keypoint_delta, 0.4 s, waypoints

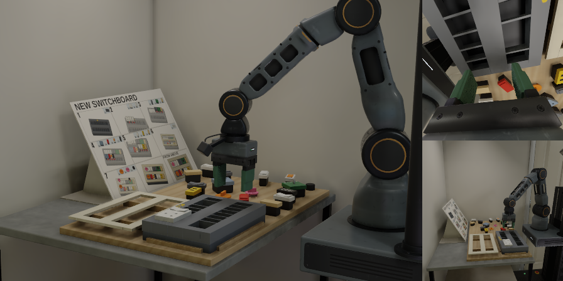R 57 396 1608, -1 100 -1, -84 -1 54, 63. Base. Camera 504, 0 18 98, 100 -1 0

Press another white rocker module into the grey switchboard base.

R621506602501500500505501505 B500500500
